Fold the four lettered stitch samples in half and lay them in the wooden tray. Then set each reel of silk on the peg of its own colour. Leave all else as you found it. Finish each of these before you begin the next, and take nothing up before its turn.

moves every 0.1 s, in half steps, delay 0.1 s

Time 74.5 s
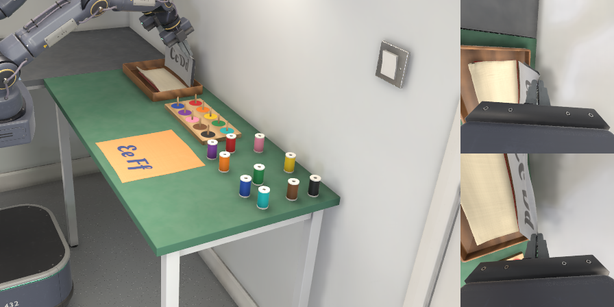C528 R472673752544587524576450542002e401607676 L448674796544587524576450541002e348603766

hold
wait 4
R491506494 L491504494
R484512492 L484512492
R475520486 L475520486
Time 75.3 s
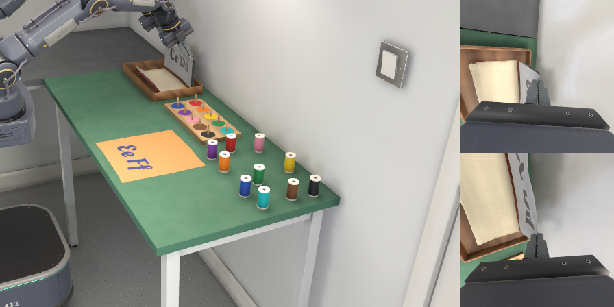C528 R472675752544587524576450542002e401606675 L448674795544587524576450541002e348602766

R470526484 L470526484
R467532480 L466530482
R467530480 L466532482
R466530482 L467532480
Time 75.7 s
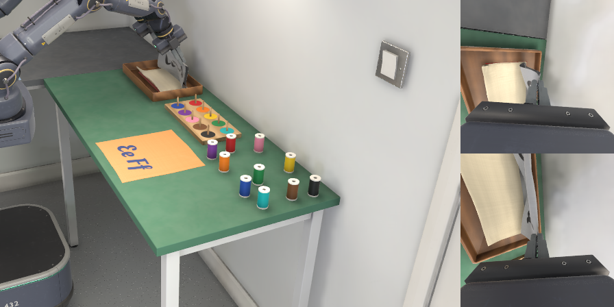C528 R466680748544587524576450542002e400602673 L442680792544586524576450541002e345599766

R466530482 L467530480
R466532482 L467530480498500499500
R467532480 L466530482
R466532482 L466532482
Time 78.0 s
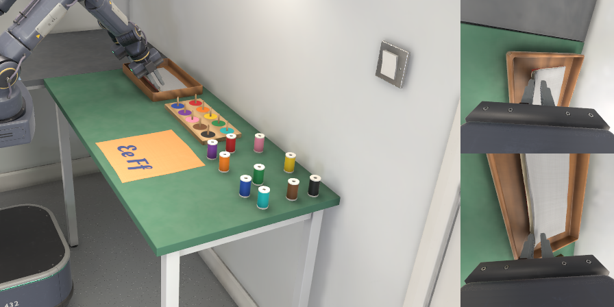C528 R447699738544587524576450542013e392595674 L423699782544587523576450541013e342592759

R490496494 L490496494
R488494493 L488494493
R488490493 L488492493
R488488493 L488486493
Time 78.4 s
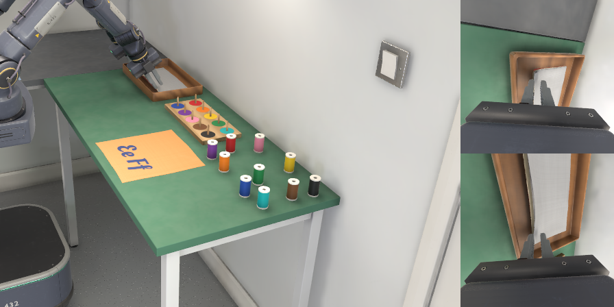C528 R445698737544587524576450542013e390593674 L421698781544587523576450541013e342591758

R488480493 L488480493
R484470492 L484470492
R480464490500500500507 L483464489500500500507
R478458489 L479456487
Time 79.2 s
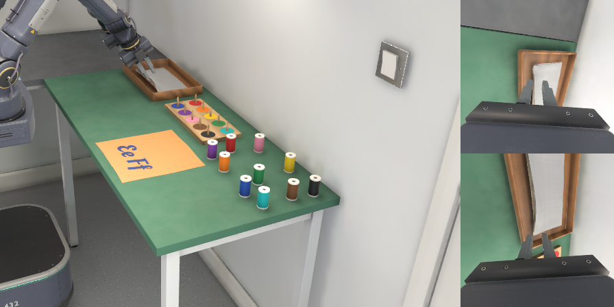C528 R439687734544587524576450542020e385585667 L415687778544586523576450541020e332583756

hold
hold
hold
R494496478499500502500 L493496480499500502500
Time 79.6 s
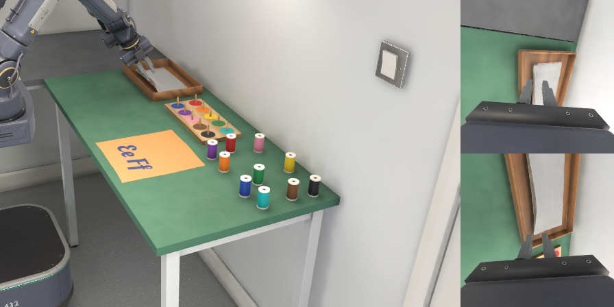C528 R439687734544587524576450542020e385585667 L415687777544587523576450541020e332583756

R487494456497500507505 L487494456497500507505
R481492428496500511500 L482492426496500511500
R480492410492500514508 L480492410492500514508
R480494399492500516500 L482494400492500516500
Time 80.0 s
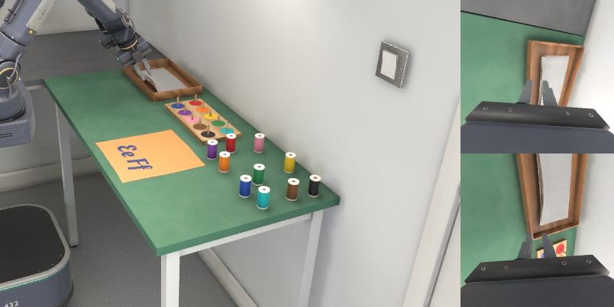C528 R436686724539589521579455543022e385583660 L413686767539589521579455543020e331581754

R482496398492500516500 L482496398492500516508
R484500399492500516500 L485500397492500516500
R486500400492500516503 L486500400492500514500
R489502399492500514500 L489502399492500514500
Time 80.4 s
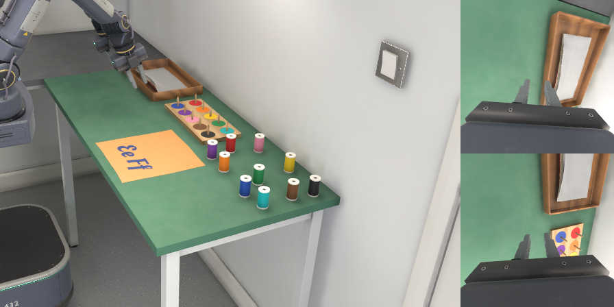C528 R433685703529594516583467545031e385579645 L410685747529594516583467545030e332580748

R491504398492500514500 L489504397492500514503
R492506400492500514500 L492504400492500514500
R492506400492500514503 L493506398492500514500
R495506399493500512500 L495508399493500512500
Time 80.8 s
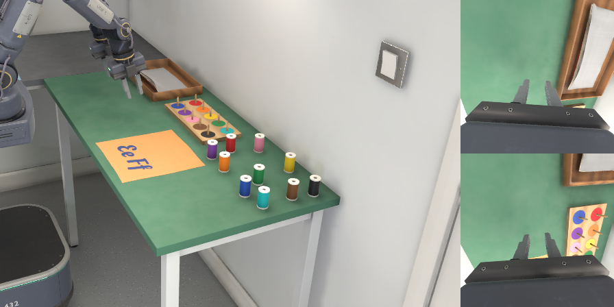C528 R432687683519597511585478547034e383578632 L408686726520597511586478547033e337581741

R496508397493500512500 L495510399493500512500
R497510398493500512500 L497510400493500512500
R500512401493500512500 L500512401493500512503
R504514403493500512500 L503514400493500512500
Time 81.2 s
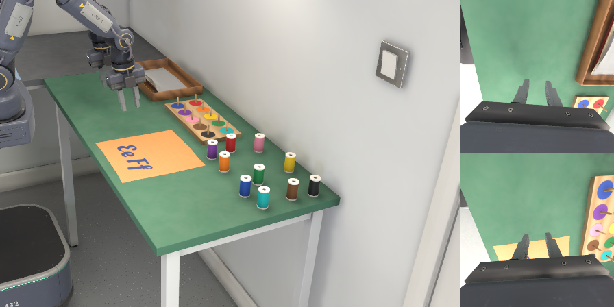C528 R432689661511599506587488548034e380578623 L408688705511599506587488548033e344585733

R504514403493502512503 L504514403494500510500
R505514412494502510500 L505514412494500509500
R505512422494500509500 L504514424494500509500
R504510441 L506512442495500507500
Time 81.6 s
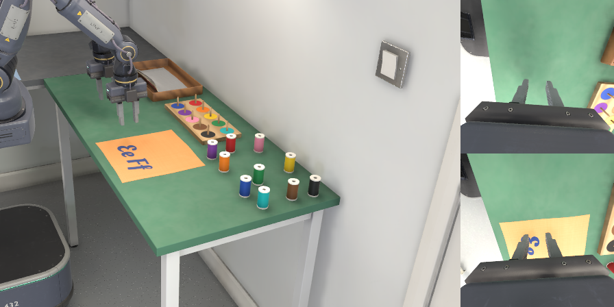C528 R434692642503600502588497548034e380579617 L410692686503600502588496548036e351591723

R504508458497500503503 L504508458497500503500
R502504479 L502502479
L498500493
hold
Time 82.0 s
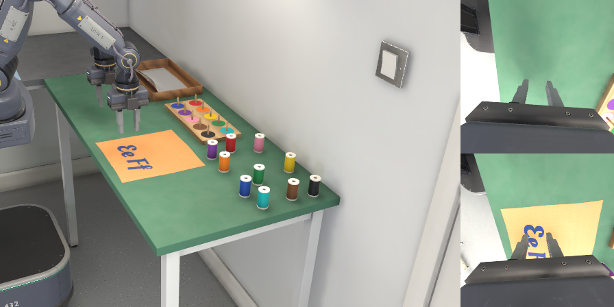C528 R435694635500600500588500548037e381580615 L411693678500600500588499548036e355596718

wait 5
R497496503 L499498504
hold
hold
L497500501
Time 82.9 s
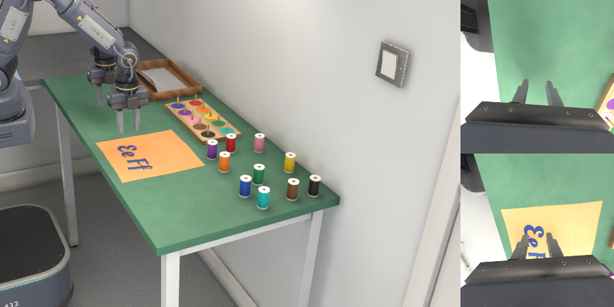C528 R435693635500600500588500548037e381580615 L411693679501600500588499548036e355596718

hold
B500499500
L497498501 B502492500
B505479500
B508463500
B511450500
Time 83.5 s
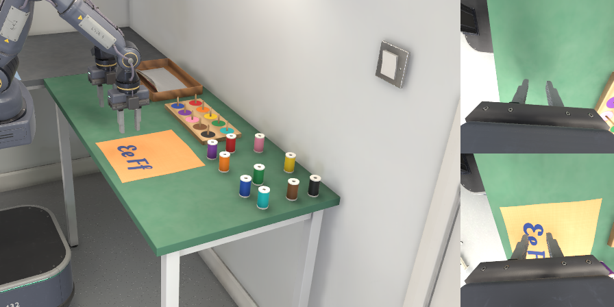C528 R436693633501600500588499548037e384580613 L413693677501600500588499548036e357596716

R501502496 B513443499
B514441499
B513443499
B511451500
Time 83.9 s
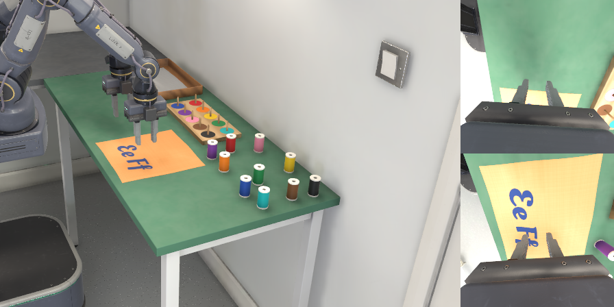C528 R452694615500600500588500548037e399580596 L428694659501600500588499548036e372596699

B508464500
B505478500
hold
hold
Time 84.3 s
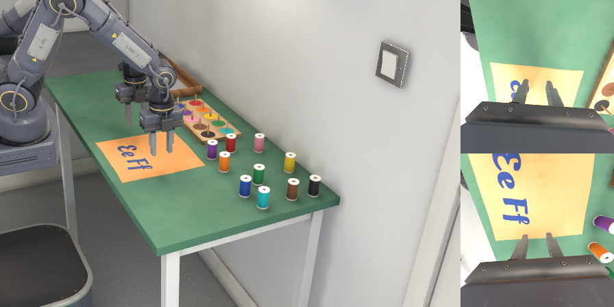C528 R463694603500600500588500548037e409580584 L439693647501600500588499548036e383595687

hold
hold
hold
hold
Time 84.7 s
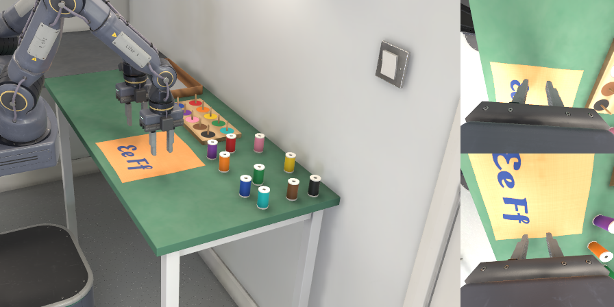C528 R463693603500600500588500548037e409580583 L439693647501600500588499548036e383595686

hold
hold
R497516501 L497518501
R497536501 L497538501
R497548501 L497550503
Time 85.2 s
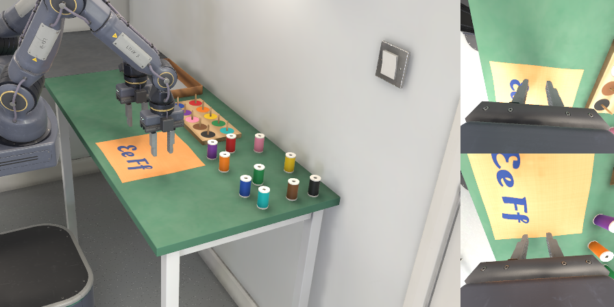C528 R463694603501600500588499548037e410581583 L439695647501600500588499548036e384596686

R497544501 L499546504
R497536501 L499536504
R497526501 L497526503
R497516501 L497516501
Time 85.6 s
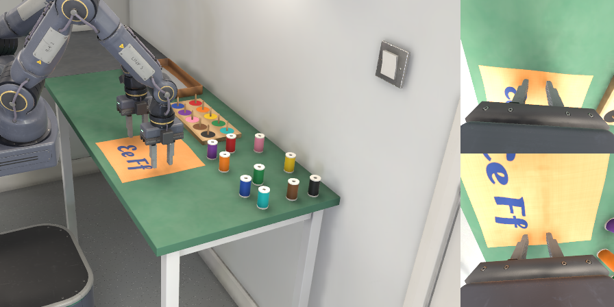C528 R463704603500600500588500548037e416585584 L439704647500600500588500548036e387600685

R497510501 L497512501
R497506501 L498508499
R497504501 L498504499
R498504499500500500497 L497504501
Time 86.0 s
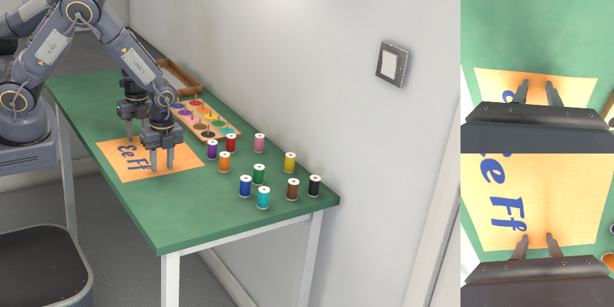C528 R463707603500600500588499547037e418586585 L439707647501600500588499548036e388602684

hold
R497504501500500500495 L497504501500500500496
hold
hold
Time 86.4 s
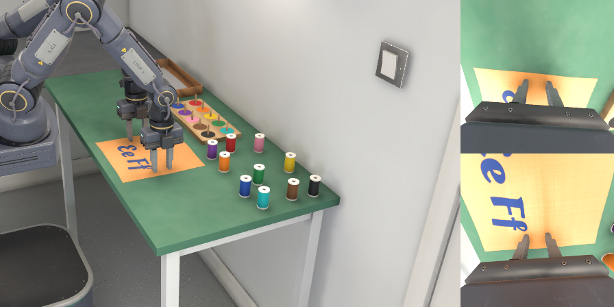C528 R463707603500600500588500547033e418586585 L439707647500600500588500548036e388602685

hold
hold
hold
R499504502500498500493 L497504501500500500494
hold
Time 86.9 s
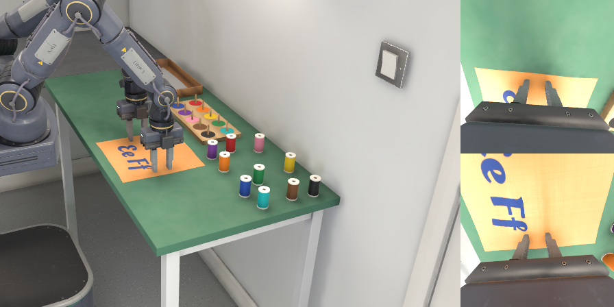C528 R463707603500600500588500547033e418586585 L439707647500600500588500548033e388602685

hold
hold
hold
hold
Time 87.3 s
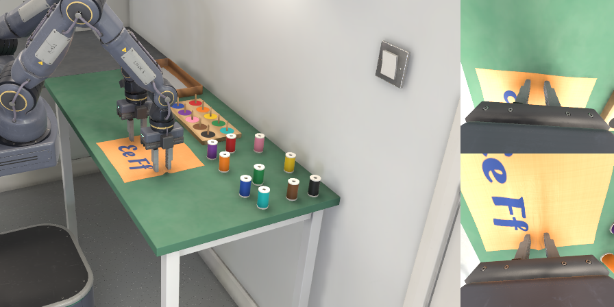C528 R463707603500600500588500548027e419586585 L439707647500600500588500548028e388602685

R497504501500500500494 L497504501500500500493
hold
hold
hold
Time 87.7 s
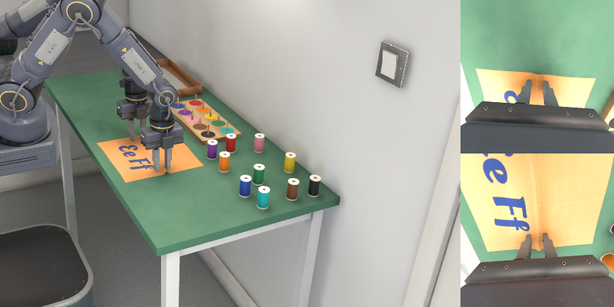C528 R463707603500600500588500548022e419586585 L439707647500600500588500548022e388602685

hold
hold
R497504501500500500493 L497506501500500500494
hold
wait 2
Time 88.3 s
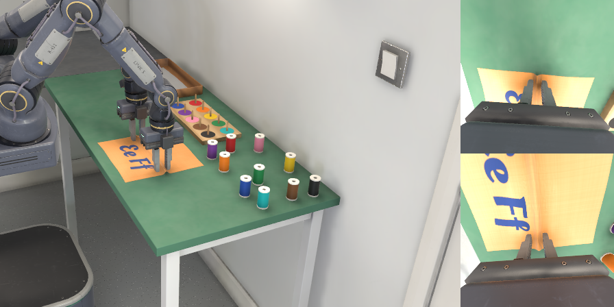C528 R463707603500600500588500548019e419586585 L439707647500600500588500548016e388602685

hold
hold
R497504501500500500492 L497506501500500500492
hold
hold
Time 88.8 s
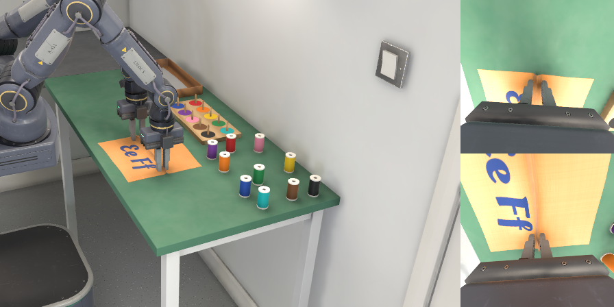C528 R463707603500600500588500548008e419586585 L439707647500600500588500548016e388602685

hold
hold
hold
R497498501 L497498501
hold
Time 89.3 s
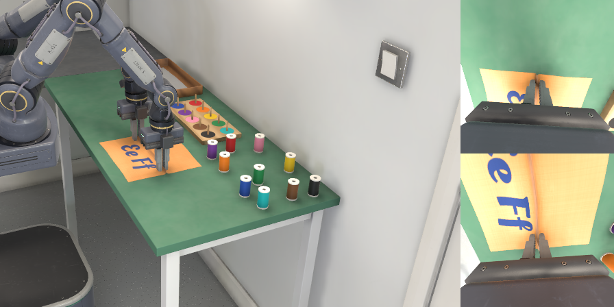C528 R463707603501600500588500548008e419586585 L439707647500600500588500548008e388602685

hold
hold
hold
R497498501500500500495 L498500499500500500495
hold
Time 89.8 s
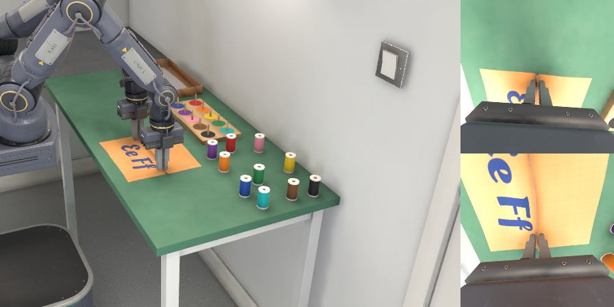C528 R463707603500600500588500548007e418586585 L439707647500600500588500548007e388602685

hold
hold
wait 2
R498480499 L497478501
R498456499 L497456501
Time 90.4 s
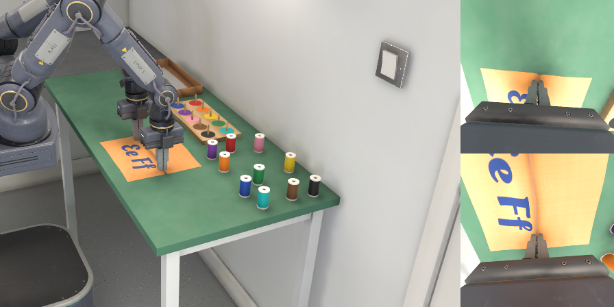C528 R463707603500600500588500548002e418586585 L439707647500600500588500548002e388602684

R500430500 L496430500
R499416502 L496416500
R499408502 L497408501
R497412503 L497412503500500500500
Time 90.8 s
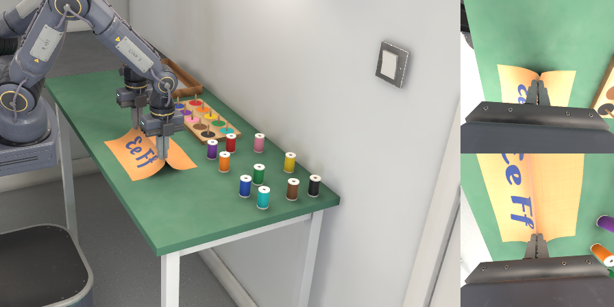C528 R463695603500600500588500548002e411581584 L439695647500600500588500548002e384596686

R494418509 L496418509
R492422520501500498500 L492422520501500498500
R486426542501498496500 L486426542501500496500
R479434563502500494500 L478434562502500494500
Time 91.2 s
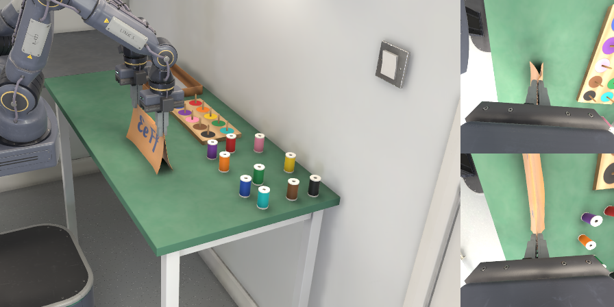C528 R462678605501600500588499548002e400576583 L439678649500600500588500548002e378589690

R475454574504500495500 L475454574504500495500
R474468576504500495500 L476468577504500495500
R475480578504500495500 L475480578504500495500
R474482582502500494500 L474482582502500494500
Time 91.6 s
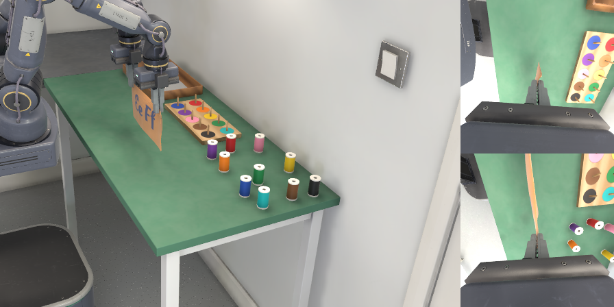C528 R458667618504600502588495548002e394573583 L434668662504600502588495548002e368581698

R472486586502500494500 L472484586502500494500
R474488587504500495500 L472486588504500495500
R473490590505500493500 L473490590505500493500
R474490593505500493500 L474492593505500493500
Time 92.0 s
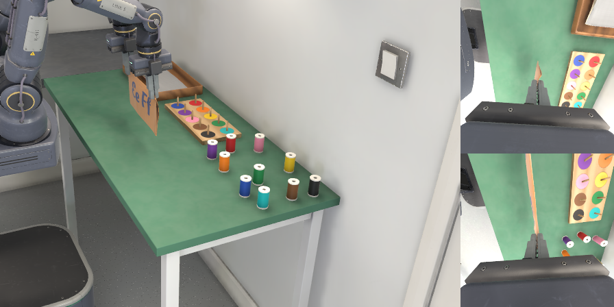C528 R453665635508600504587491548002e395573586 L429664679508600504587491548002e358576708

R474492593503500493500 L476492594505500493500
R476494592503500493500 L476494592504500495500
R478496588505500493500 L478496588504500495500
R480496589505500493500 L480496589505500493500
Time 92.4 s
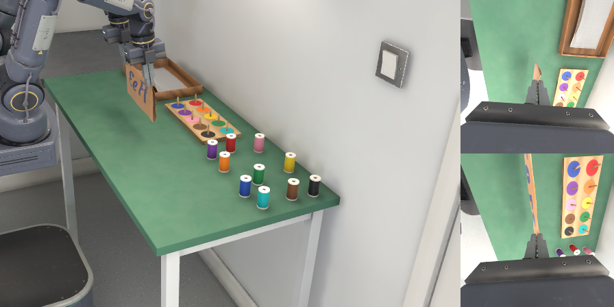C528 R448663654513599506587486547002e400573592 L424663698512599507587486547002e348574716

R481496591505500493500 L481496591504500491500
R482496590503500493500 L482498590503500493500
R483498592505500493500 L481498591505500493500
R484498590506498491500 L483496592506500491500
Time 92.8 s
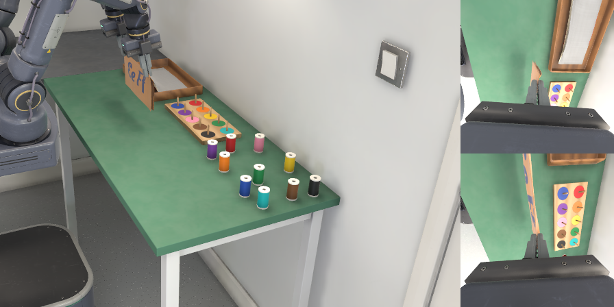C528 R444663673517598509586481547002e406575601 L420663716517598509586480547002e339573721

R485498591506498491500 L485496591506500491500
R487496592504500491500 L489496593506500491500
R492498590504500491500 L494498590506500491500
R498498587506500491500 L497498589506500491500
